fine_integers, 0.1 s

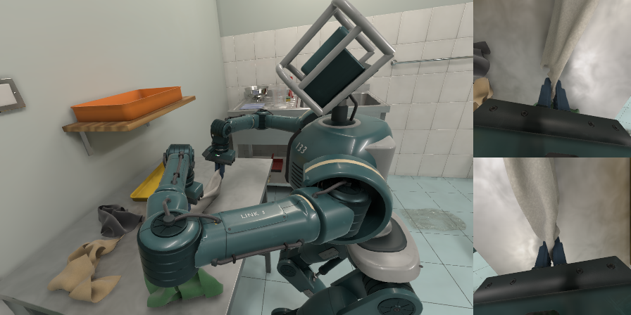R 442 -127 884, 17 -1 -99, 98 -7 17, 6. L 466 135 897, 18 -2 -98, -98 8 -18, 7. Base. Camera 121 606 1330, 28 -86 -42, -96 -26 -10
44243,-12664,88350,22040,20574,1808,598,46577,13525,89730,-20452,22174,-2031,665,0,0,0

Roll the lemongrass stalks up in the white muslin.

44373,-12681,87454,22324,20642,1637,746,47193,13586,89333,-20404,22315,-1947,593,6,8,1
